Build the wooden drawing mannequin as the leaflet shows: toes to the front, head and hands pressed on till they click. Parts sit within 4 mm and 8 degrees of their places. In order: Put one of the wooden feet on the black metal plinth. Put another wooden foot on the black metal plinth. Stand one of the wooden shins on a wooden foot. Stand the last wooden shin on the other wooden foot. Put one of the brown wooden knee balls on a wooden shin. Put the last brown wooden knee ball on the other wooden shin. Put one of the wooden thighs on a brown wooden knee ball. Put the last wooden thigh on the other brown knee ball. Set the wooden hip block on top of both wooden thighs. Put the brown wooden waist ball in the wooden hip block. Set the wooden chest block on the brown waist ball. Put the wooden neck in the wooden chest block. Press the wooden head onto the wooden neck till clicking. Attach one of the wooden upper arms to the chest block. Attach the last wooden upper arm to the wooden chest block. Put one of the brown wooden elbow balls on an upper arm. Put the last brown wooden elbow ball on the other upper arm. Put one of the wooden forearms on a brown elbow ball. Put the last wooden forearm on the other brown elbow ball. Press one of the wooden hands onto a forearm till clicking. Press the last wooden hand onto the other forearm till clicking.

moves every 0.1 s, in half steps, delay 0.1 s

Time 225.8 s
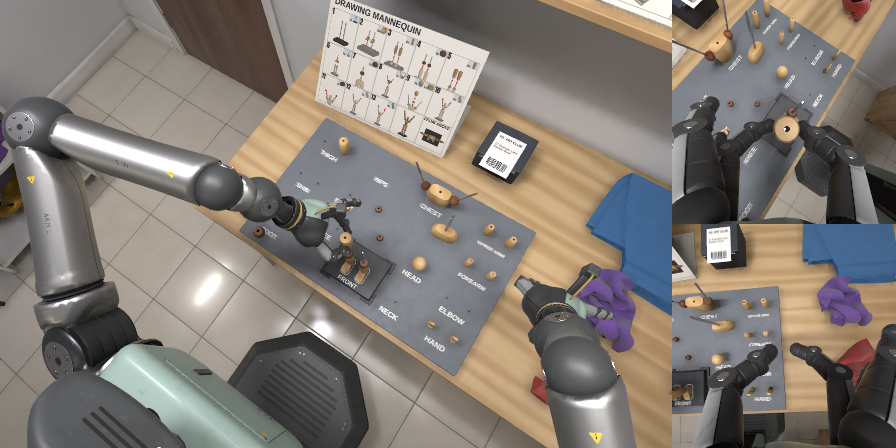C570 R577696288528586542582500443013t500484644i523602629m500515646r477599632e560636185 L486707319556582493492497400022t500523645i523421645m500483647r477423645e374630345

L496542498
L496528498500500500500
L497516499
L497506499
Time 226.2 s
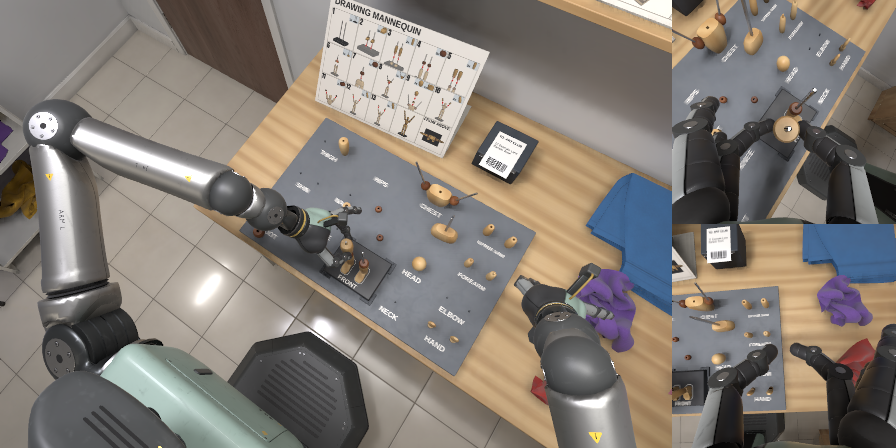C570 R577696289528586542582500443013t500484644i523602629m500515646r477599632e560636185 L486715319556582493492497400022t500523645i523421645m500483647r477423645e376633346

hold
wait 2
Lt500493498m500510497
Lt500499500m500501500
Lt500501500m500499500
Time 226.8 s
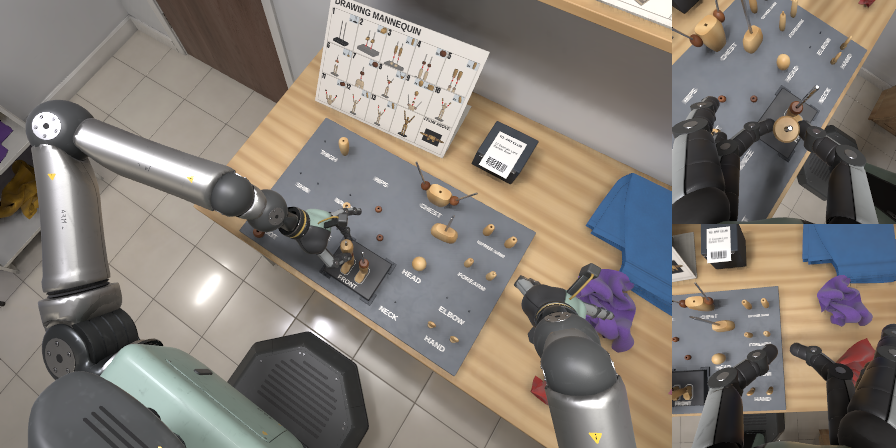C570 R577696288528586542582500443013t500484644i523602629m500515646r477599632e560636185 L485716319556582493492497400022t500523645i523421645m500482647r477423645e376634347

hold
Lt500501500m500500499
Lt500501500m500500499
Lt500505500i500498499m500495500r500498499
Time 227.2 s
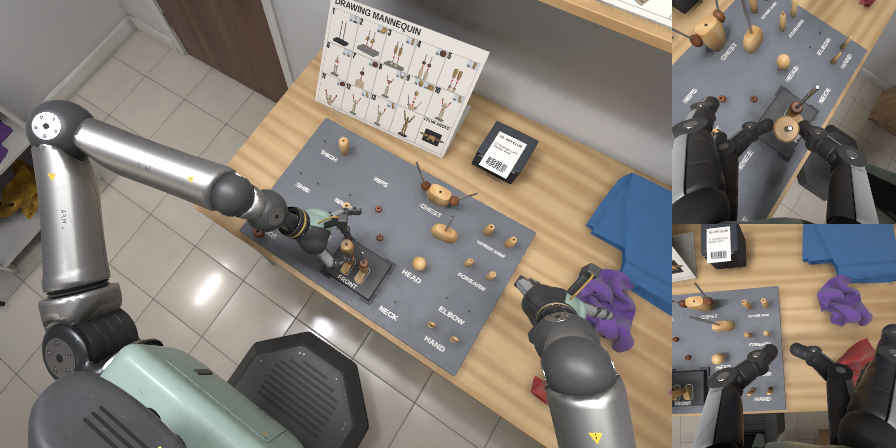C570 R577696288528586542582500443013t500484644i523602629m500515646r477599632e560636185 L485716319556582493492497400027t500525645i523421645m500480647r477423645e376634346

Lt500509500i500488493m500490500r500487493
Lt500507500i500482489m500492500r500486492
Lt500503500i500482488r500486492
Lt500499500i500488491r500487491
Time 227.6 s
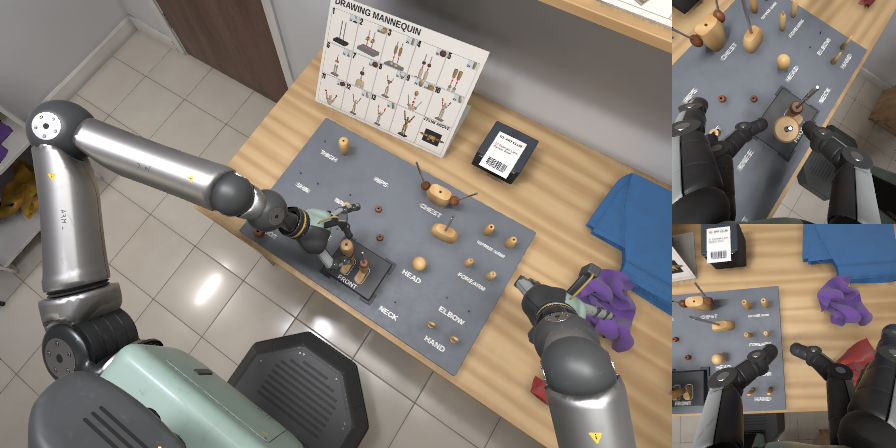C570 R577696288528586542582500443013t500484644i523602629m500515646r477599632e560636185 L485716319556582493492497400042t500532645i523406636m500472647r477410639e376634346

Li500492494r500489491
Li500495496r500492493
Lr500495496
Lr500497498
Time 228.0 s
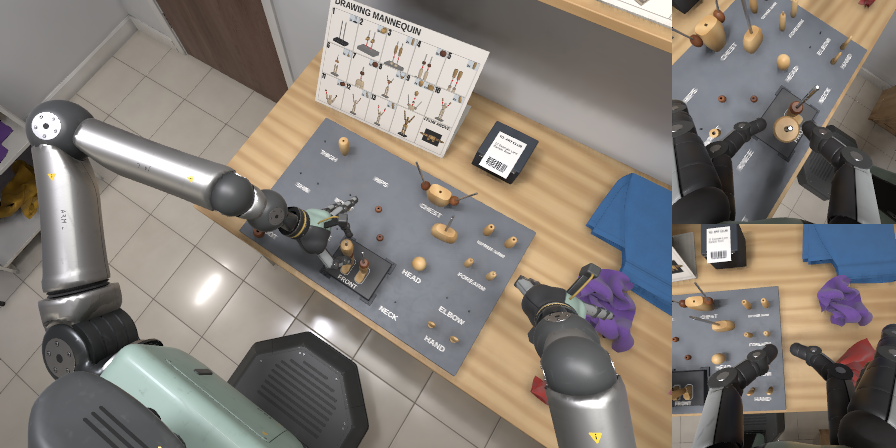C570 R577696288528586542582500443013t500484644i523602629m500515646r477599632e560636185 L485716319556582493492497400041t500530645i523398630m500472647r477399630e376634346

Li500498498
L493496500
L486490500
L472480505500498500500
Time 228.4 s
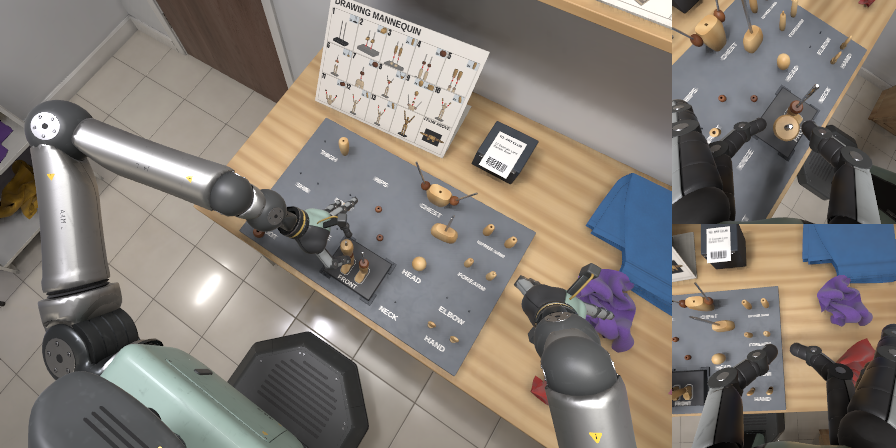C570 R577696288528586542582501443013t500484644i523602629m500515646r477599632e560636185 L484716319556582493492497400041t500530645i523399631m500472647r477397629e374634346

L459472514500496500500
L456482535499490503500
L467506564500480507500e477498494
L479524585501472512500
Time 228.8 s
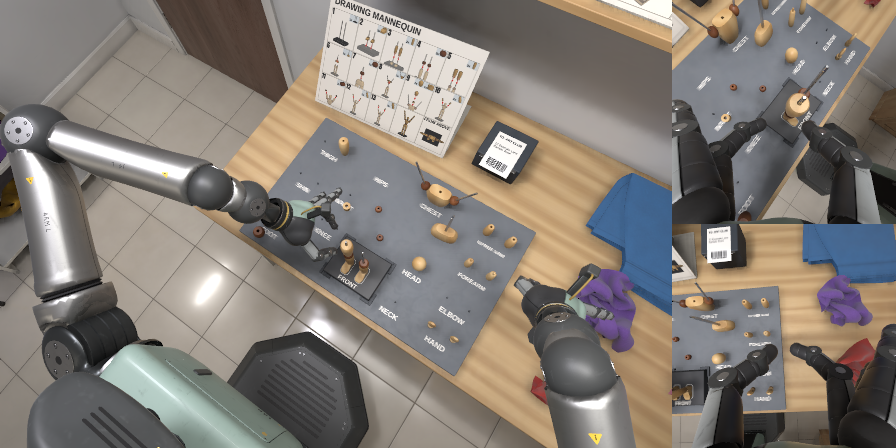C570 R577696288528586542582500443013t500484644i523602629m500515646r477599632e560636185 L476713327555584498500497400041t500530645i523399631m500472647r477398629e365633345

L483534595501468512500
L486534595501468512500
L489532597501468512500
L496532600500468510500
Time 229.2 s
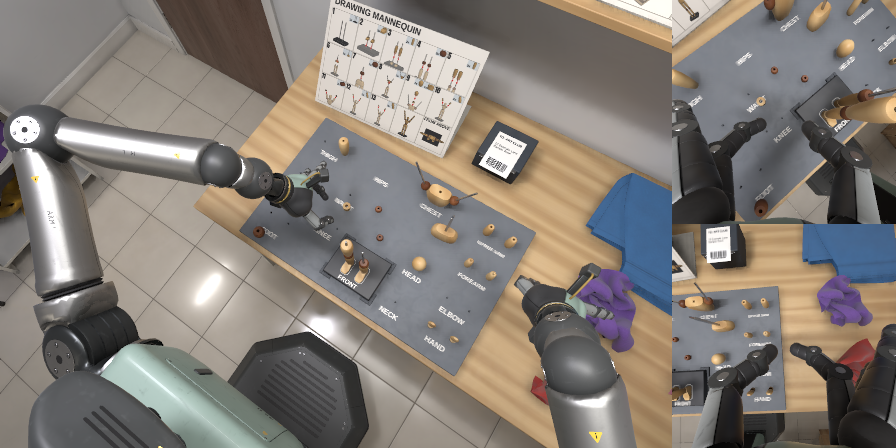C570 R577696289528586542582500443013t500484644i523602629m500515646r477599632e560636185 L474720349546588509524498403041t500530645i523399631m500472647r477398629e368635346

L503532600500468510500
L509530601500470510500e552506508
L514528597498474508500e561506507
L519526598498474508500
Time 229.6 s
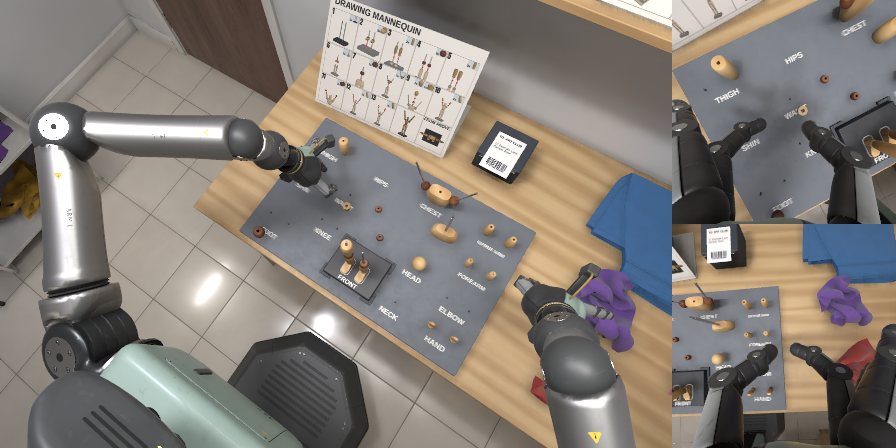C570 R577696289528586542582500443013t500484644i523602629m500515646r477599632e560636185 L475727371537591517545498411041t500530645i523399631m500472647r477398629e378637348

L519528598498474508500
L520526593499476506500
L516522579499478506500
L510516561501482504500
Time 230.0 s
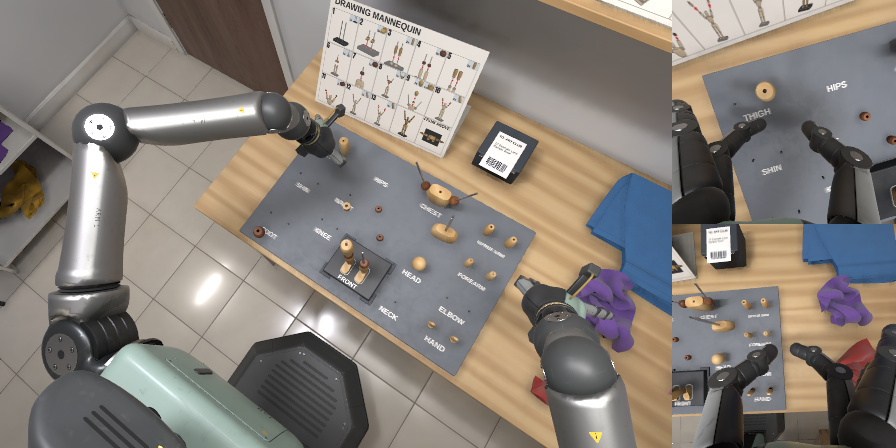C570 R577696289528586542582500443013t500484644i523602629m500515646r477599632e560636185 L480733391528594521561499421041t500530645i523399631m500472647r477398629e393642349

L505508538501490502500
L501504519501494502500
L500500507
hold
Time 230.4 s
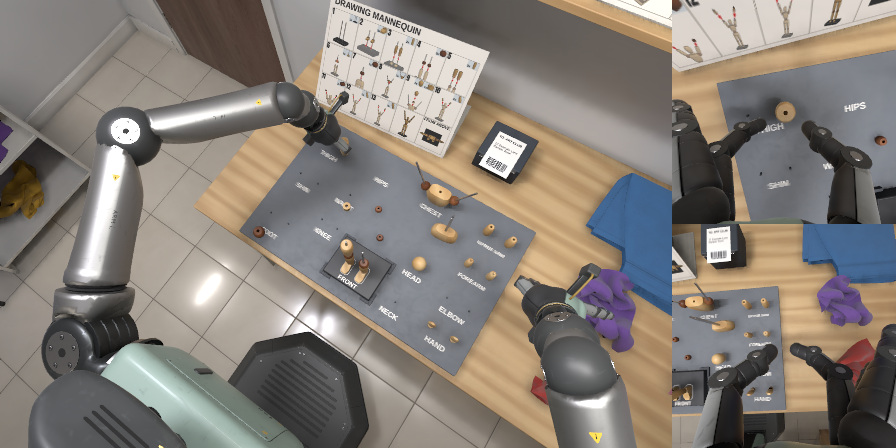C570 R577696288528586542582500443013t500484644i523602629m500515646r477599632e560636185 L481735397526594522565500424041t500530645i523399631m500472647r477398629e398643348

hold
hold
L500508500
L504518502499502498500
L508528504
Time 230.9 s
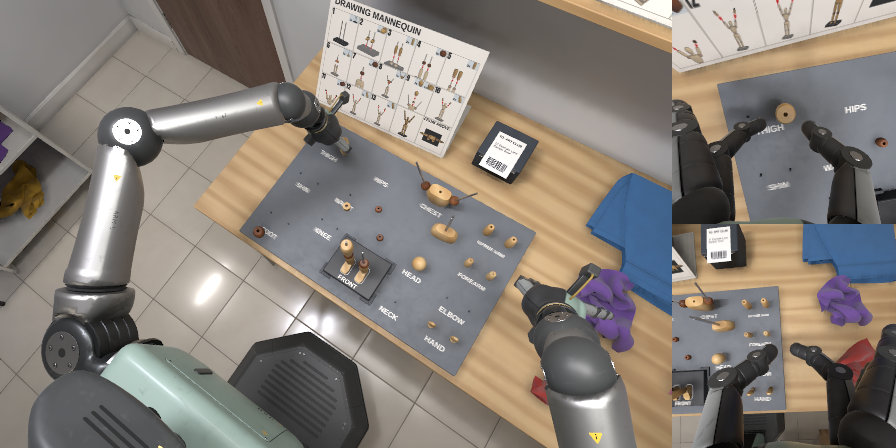C570 R577696288528586542582500443013t500484644i523602629m500515646r477599632e560636185 L482736397526594522565500424041t500530645i523399631m500472647r477398629e399645349

L509534506
L506530505
L502522503
L501510502
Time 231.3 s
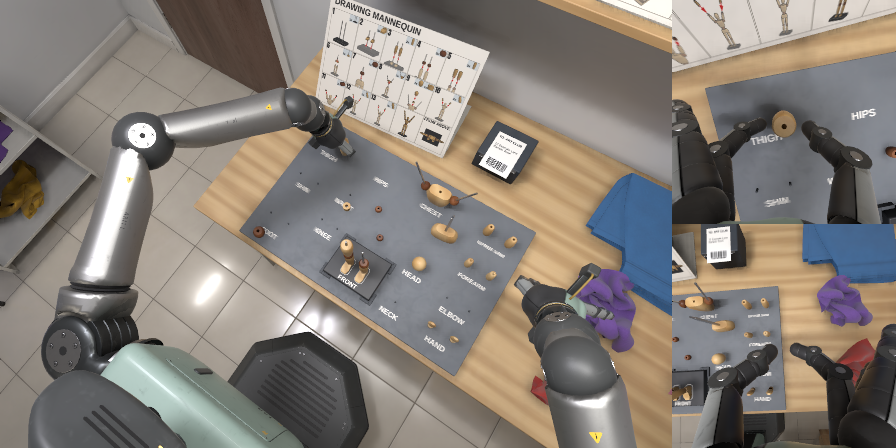C570 R577696289528586542582500443013t500484644i523602629m500515646r477599632e560636185 L484742399526594521564500423041t500530645i523399631m500472647r477398629e401648349

hold
hold
hold
Lt500496500i500498498m500503500
Lt500495500m500505500
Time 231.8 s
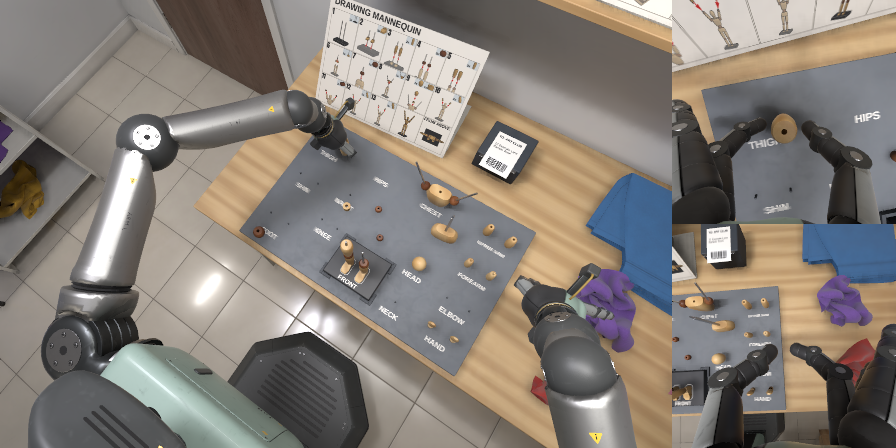C570 R577696288528586542582500443013t500484644i523602629m500515646r477599632e560636185 L484744399526594522564500423040t500529645i523399631m500472647r477398629e402649349

Lt500495500
Lt500495500i500498498m500505500
Lt500495500m500505500
Lt500495500m500505500
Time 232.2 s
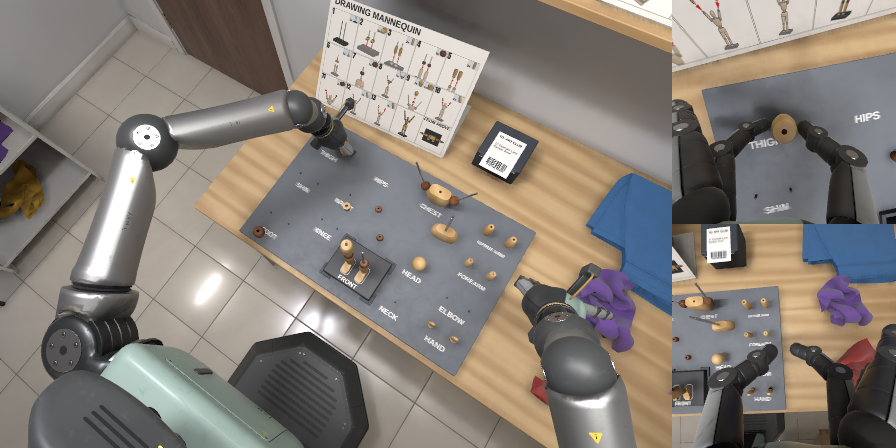C570 R577696288528586542582500443013t500484644i523602629m500515646r477599632e560636185 L484744399526594522564500423028t500524645i523400631m500478647r477398629e402649349

Lt500495500m500505500
Lt500497499m500504499
Lt500493497i500500499m500512495r500502502
Lt500488495i500503503m500519492r500506505
Li500506505m500519492r500508506
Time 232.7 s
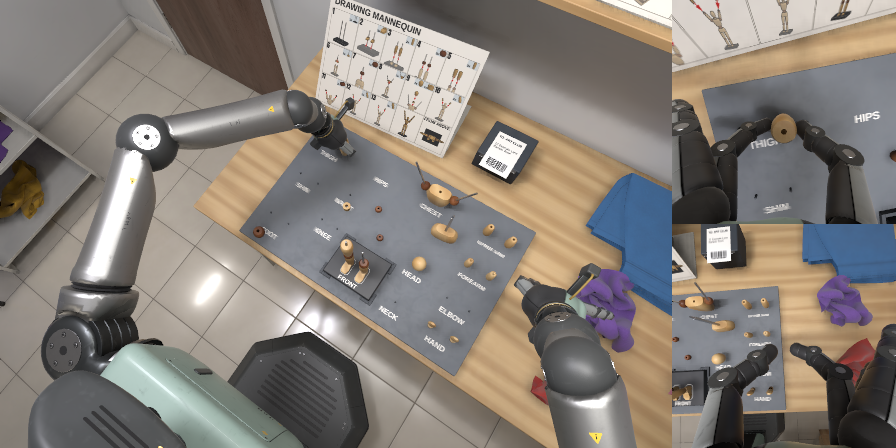C570 R577696288528586542582500443013t500484644i523602629m500515646r477599632e560636185 L484744399526594522564500423024t500522645i523401633m500480646r477398630e402649349

Lt500487495i500506505m500519493r500507506
Li500506504r500506505
Li500505503r500507504
L496494498i500504502
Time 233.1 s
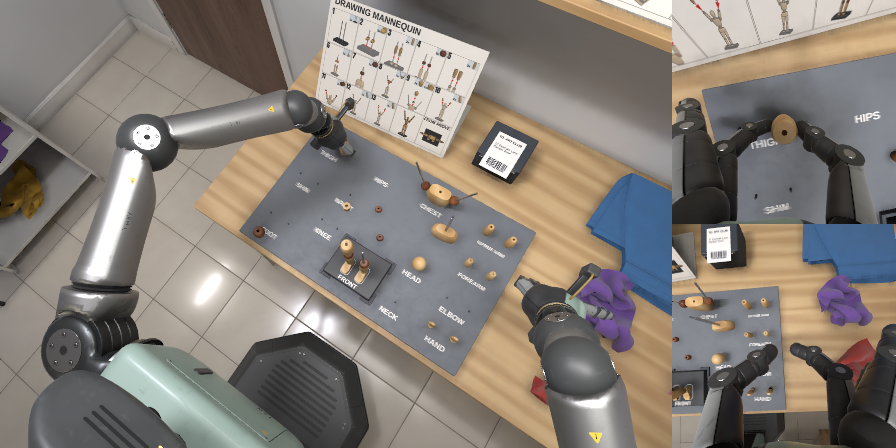C570 R577696288528586542582500443013t500484644i523602629m500515646r477599632e560636185 L484744399526594522564500423023t500521644i523409638m500480646r477406637e402649349

L496484498i500506504
L498466494i500507504
L497450482500504500500
L498438462500508500500
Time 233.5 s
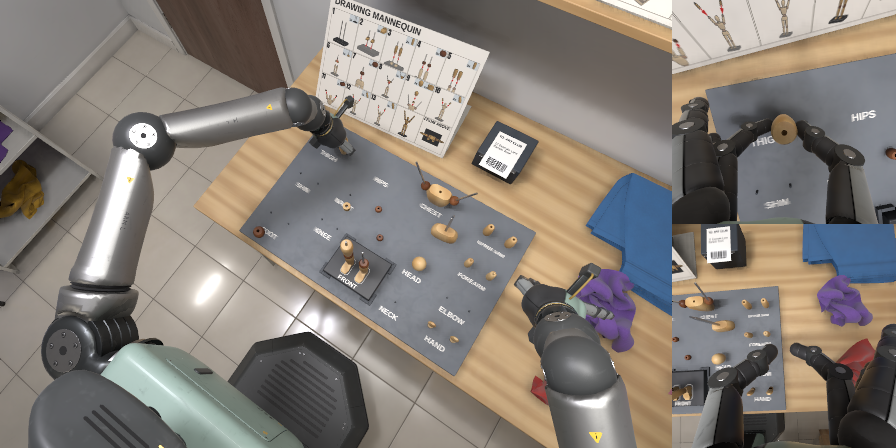C570 R577696289528586542582500443013t500484644i523602629m500515646r477599632e560636185 L484741399526594522564500423023t500521644i523414642m500480646r477416643e401647349

L495434440500512500500i500503501
L495432426500516500500
L493430420500518500500i500503501
L495430419498518501500i500503501
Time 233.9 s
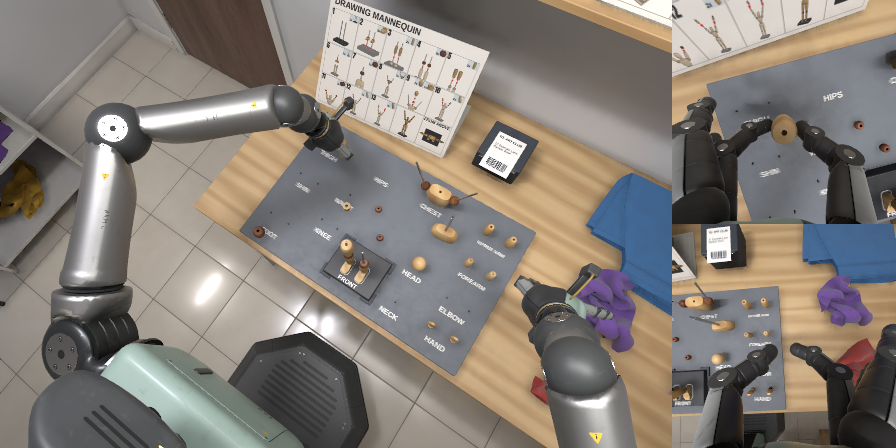C570 R577696288528586542582501443013t500484644i523602629m500515646r477599632e560636185 L483725385529594520556500417023t500521644i523419644m500480646r477416643e392635347

L495432419497516499500
L495432419497516499500
L493430420500518500500e481456479
L494432421500518500500e485456479
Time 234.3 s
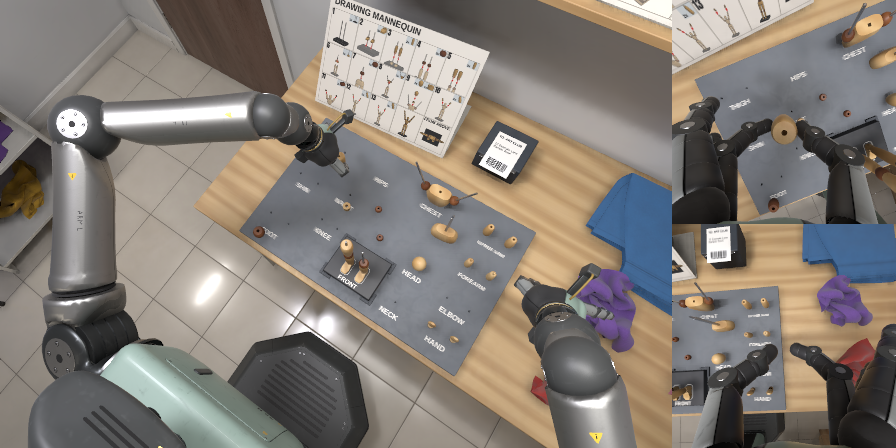C570 R577696288528586542582500443013t500484644i523602629m500515646r477599632e560636185 L482710367531594516545500411023t500521644i523422645m500480646r477416643e386626343

L496432417498518501500
L500438415498520501500
L503446413498524501500
L507454408497528499500
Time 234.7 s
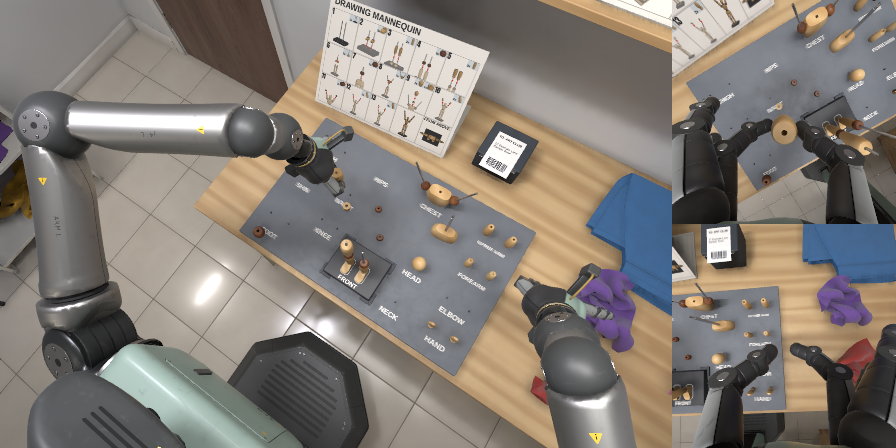C570 R577696288528586542582500443013t500484644i523602629m500515646r477599632e560636185 L482697349533594511532500405023t500521644i523422645m500480646r477416643e383618339

L512462404499530498500
L515470402500532500500
L518474403500532500500
L518484410498530501500
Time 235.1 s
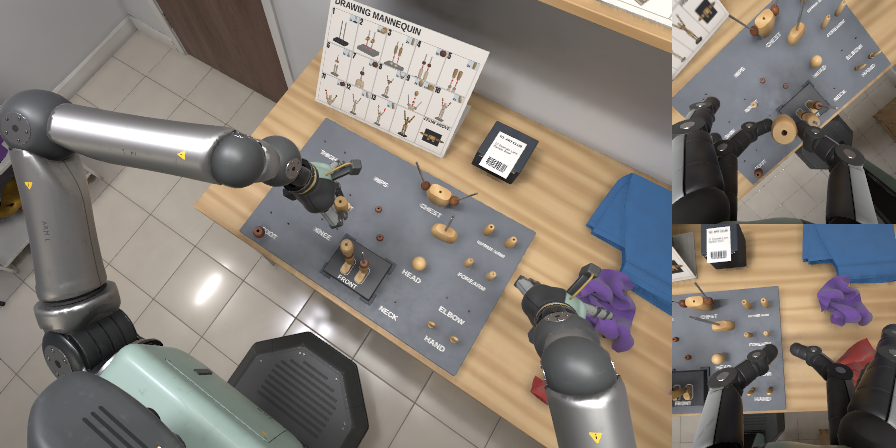C570 R577696288528586542582500443013t500484644i523602629m500515646r477599632e560636185 L485689328534594504509500400023t500521644i523422645m500480646r477416643e386614336

L515494424497526499500e525488487
L510504447499520498500e519494492
L503512473
L498514489
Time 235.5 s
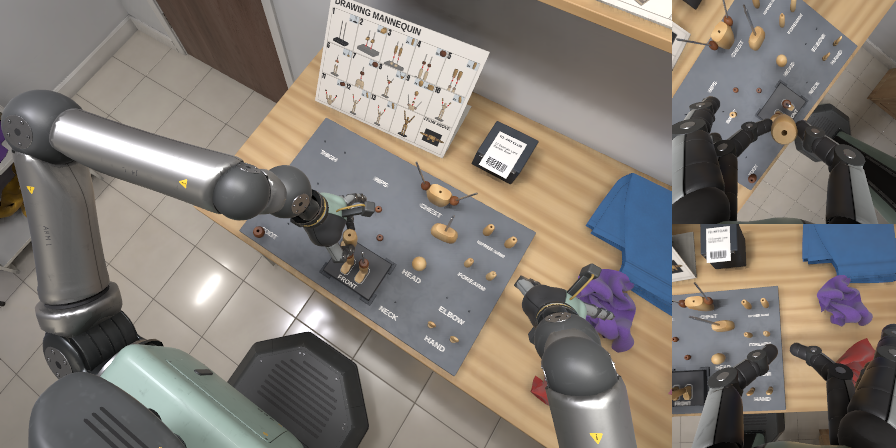C570 R577696288528586542582501443013t500484644i523602629m500515646r477599632e560636185 L489689313534594498492500400023t500521644i523422645m500480646r477416643e390612334

hold
hold
L497498499500502500500
hold
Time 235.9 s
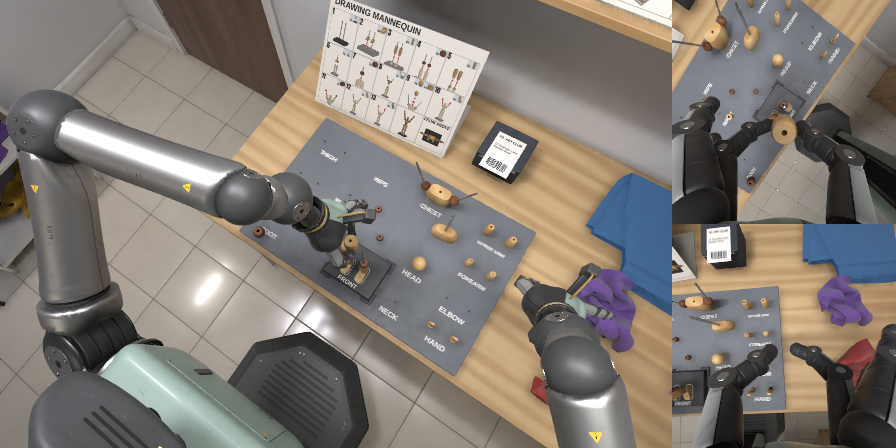C570 R577696289528586542582500443013t500484644i523602629m500515646r477599632e560636185 L489691313534594497492500400023t500521644i523422645m500480646r477416643e390613334

hold
L506498498
L513500498
L519500496
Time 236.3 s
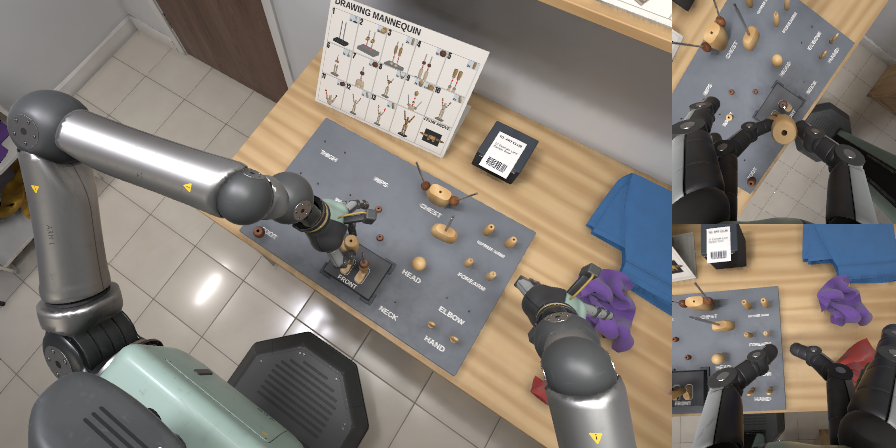C570 R577696288528586542582500443013t500484644i523602629m500515646r477599632e560636185 L490690313534594497491500400023t500521644i523422645m500480646r477416643e392613334

L518502495501500502500
L512504496
L506510498
L500510500
